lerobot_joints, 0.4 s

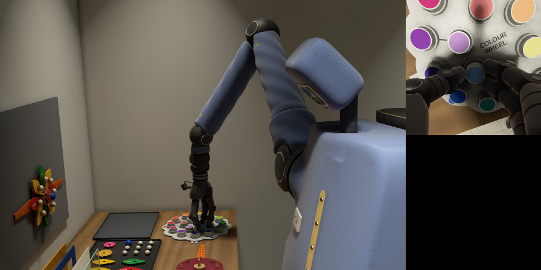R joints 5 135 -59 126 -27 13 -121, 288 -746 38, 0 -1 -100, -66 -75 0, 22, tips 0 -22 177, 15 22 178, -15 23 178. Torso joints 572. Base. Camera 522 941 707, -14 -97 -18, -99 15 -4
{"j1.pos": 5.4, "j2.pos": 135.4, "j3.pos": -58.5, "j4.pos": 126.4, "j5.pos": -27.3, "j6.pos": 13.4, "j7.pos": -121.4, "grip.pos": 15, "thumb_x.pos": 0.0, "thumb_y.pos": -22.4, "thumb_z.pos": 176.8, "index_x.pos": 15.2, "index_y.pos": 21.9, "index_z.pos": 178.2, "middle_x.pos": -15.2, "middle_y.pos": 22.5, "middle_z.pos": 178.1, "t1.pos": 572.4, "forward.pos": 0.0, "left.pos": 0.0, "turn_left.pos": 0.0}

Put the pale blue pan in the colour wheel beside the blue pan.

{"j1.pos": 10.2, "j2.pos": 138.2, "j3.pos": -57.6, "j4.pos": 126.8, "j5.pos": -31.8, "j6.pos": 17.5, "j7.pos": -122.1, "grip.pos": 21, "thumb_x.pos": 0.0, "thumb_y.pos": -27.2, "thumb_z.pos": 176.9, "index_x.pos": 15.2, "index_y.pos": 25.5, "index_z.pos": 178.2, "middle_x.pos": -15.2, "middle_y.pos": 26.1, "middle_z.pos": 178.1, "t1.pos": 572.6, "forward.pos": 0.0, "left.pos": 0.0, "turn_left.pos": 0.0}
